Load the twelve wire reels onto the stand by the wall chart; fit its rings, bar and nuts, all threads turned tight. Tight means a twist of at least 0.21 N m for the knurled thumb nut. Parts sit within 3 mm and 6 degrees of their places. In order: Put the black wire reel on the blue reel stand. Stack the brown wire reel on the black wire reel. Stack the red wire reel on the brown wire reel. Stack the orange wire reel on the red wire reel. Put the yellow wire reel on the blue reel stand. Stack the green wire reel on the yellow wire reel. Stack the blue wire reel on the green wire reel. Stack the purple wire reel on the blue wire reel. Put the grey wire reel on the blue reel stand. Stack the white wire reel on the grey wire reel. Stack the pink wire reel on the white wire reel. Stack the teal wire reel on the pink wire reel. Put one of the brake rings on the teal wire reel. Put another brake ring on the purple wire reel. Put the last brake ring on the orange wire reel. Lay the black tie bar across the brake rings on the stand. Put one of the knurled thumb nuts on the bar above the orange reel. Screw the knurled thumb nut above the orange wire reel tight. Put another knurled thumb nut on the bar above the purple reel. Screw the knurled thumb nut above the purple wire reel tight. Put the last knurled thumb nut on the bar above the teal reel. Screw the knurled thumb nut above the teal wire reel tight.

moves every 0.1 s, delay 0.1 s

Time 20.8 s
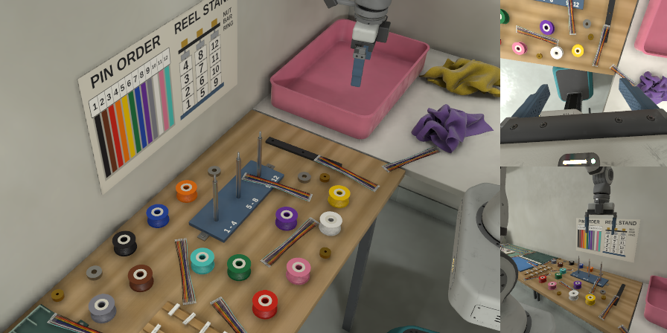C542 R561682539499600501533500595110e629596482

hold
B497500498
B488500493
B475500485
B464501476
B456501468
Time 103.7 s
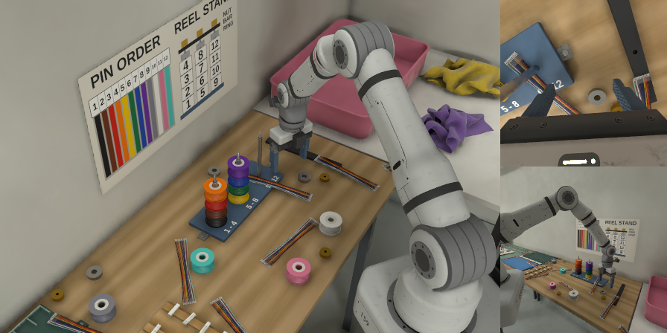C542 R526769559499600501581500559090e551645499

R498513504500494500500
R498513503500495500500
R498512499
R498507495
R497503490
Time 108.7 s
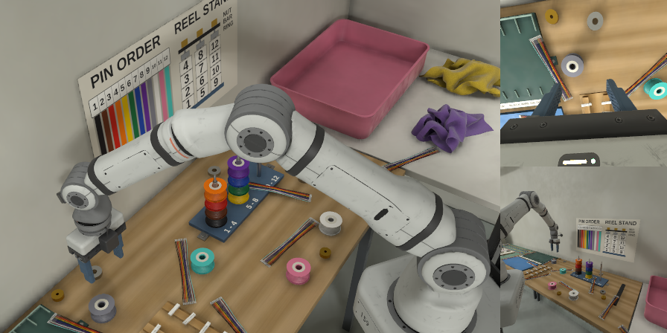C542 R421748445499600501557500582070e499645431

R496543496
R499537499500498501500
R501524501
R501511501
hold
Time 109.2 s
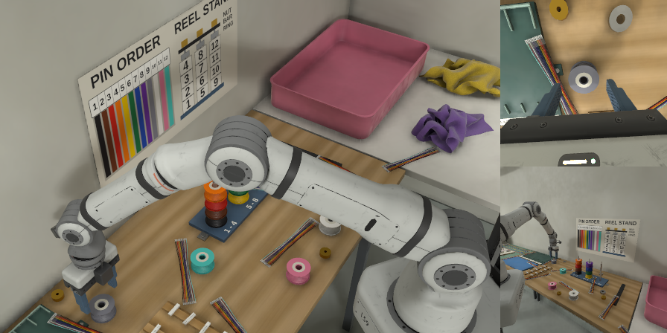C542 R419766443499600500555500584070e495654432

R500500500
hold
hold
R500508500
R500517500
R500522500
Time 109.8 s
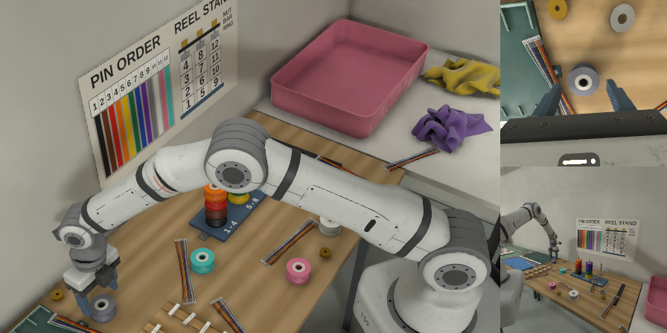C542 R419769443499600500555501584070e494656432

R500518500
R500510500
hold
R500500500
R501500500500500500481
hold
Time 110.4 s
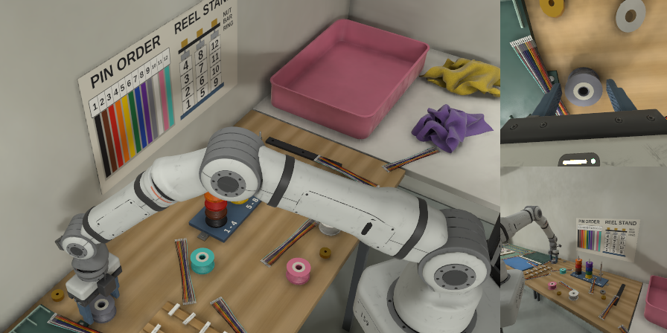C542 R419774443499600500555501584070e492659432

hold
R500499500
hold
hold
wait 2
R501488501
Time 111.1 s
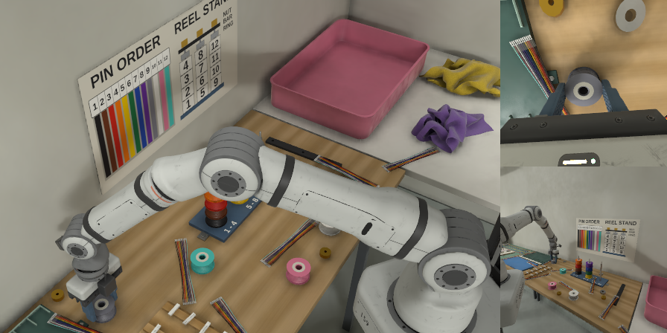C542 R419774443499600500555501584055e492659432

R503477505
R510467518
R518467532
R524472543
R528479548
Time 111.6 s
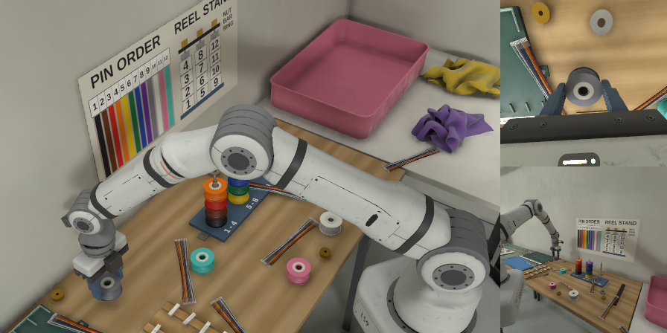C542 R427760456499600500555501584055e499647437

R529484550
R529484550
R529484550
R529483550
R529484551
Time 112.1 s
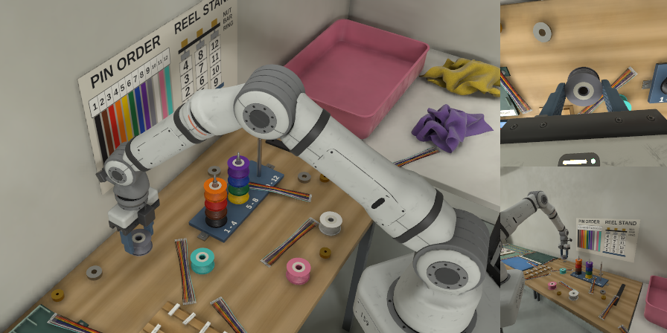C542 R442752481499600500555501584055e509638450

R530484550
R529484550
R529484550
R529484550
R529484550
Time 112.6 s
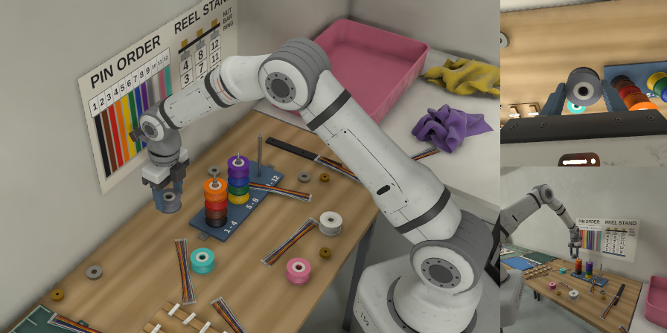C542 R455745504499600500555501584055e519633462

R529483550
R530484550
R531484549
R531484549
R531484549
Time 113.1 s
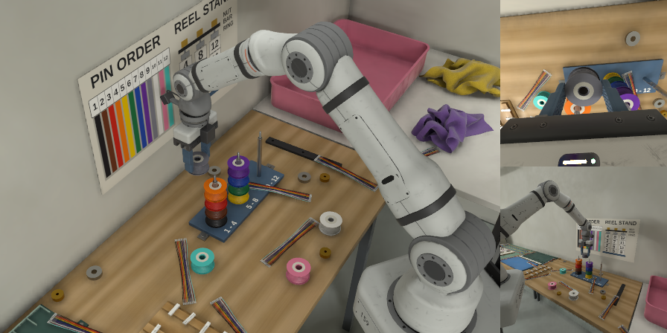C542 R471737529499600500555500584055e529632473

R531484549
R533485547
R538486543
R545490533
R551493523
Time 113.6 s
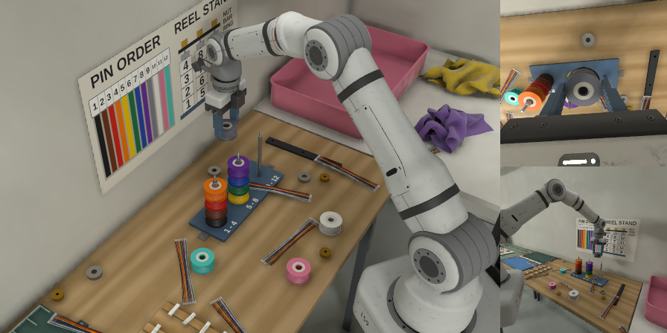C542 R489730551499600500555500584055e539633482

R548497511
R540499503
R524501499
R511500499
hold
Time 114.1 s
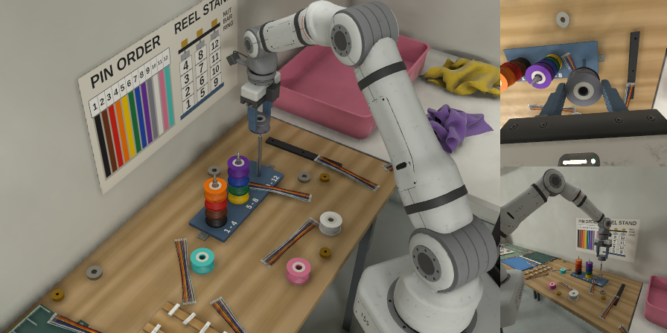C542 R506730553499600501555500584055e547628483

hold
R500500499
hold
hold
R500508500
R500517500
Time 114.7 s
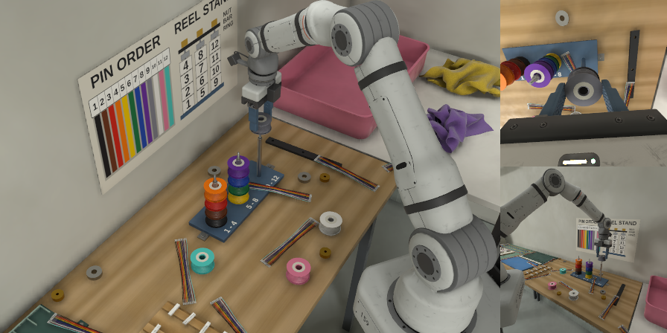C542 R506731553499600501555500584055e547628483

R500525500
R499527500
R500525500498500497500
R500522500496500494500
R501520500493500489500
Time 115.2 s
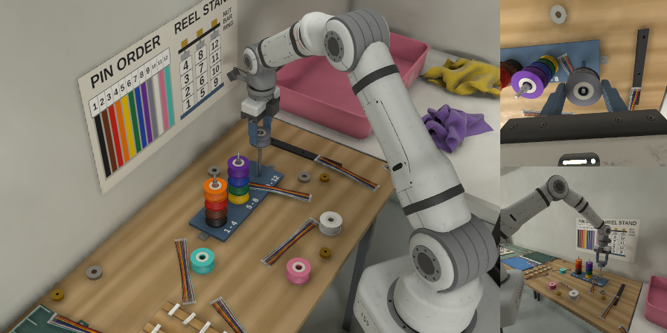C542 R506743553503600498555500584055e544635487

R501521499491500485500
R501521499490500483500
R501520499490500484500
R501516499491500485500
R501515499491500487500
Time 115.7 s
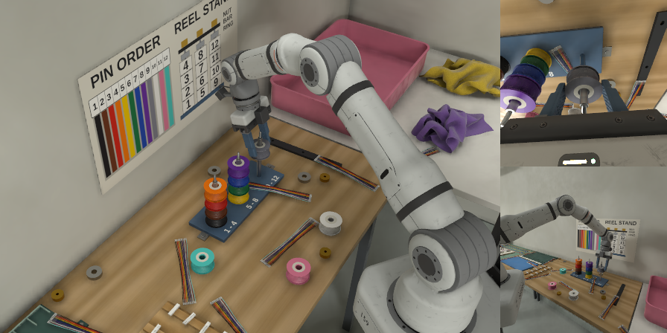C542 R506753553529594482555500584055e534655495

R501518499494500490500
R501524500497500494500
R500530500
R500533500
R500529500
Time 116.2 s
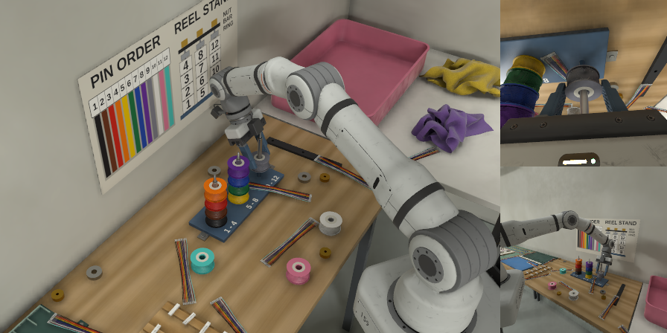C542 R506766553538589476555499584054e530671499

R500520500
R500510500
hold
hold
R500500500499500500516
